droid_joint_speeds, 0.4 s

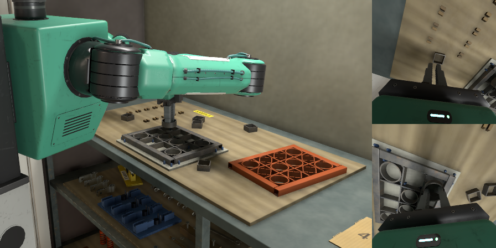R joints 81 21 -90 94 -99 87 -30, 571 -20 928, 0 0 -100, 97 24 0, 24. L joints 91 45 -98 97 -91 82 51, 618 241 964, 1 0 -100, -2 -100 0, 9. Torso joints 659. Base. Camera -596 -895 1422, 78 54 -33, 57 -82 1

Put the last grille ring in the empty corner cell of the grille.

[-0.02, -0.01, -0.01, -0.01, -0.02, -0.02, 0.00, 0.76, 0.00, 0.00, 0.00, 0.00, 0.00, 0.00, 0.00, 0.91, 0.000, 0.000, 0.000, 0.000]
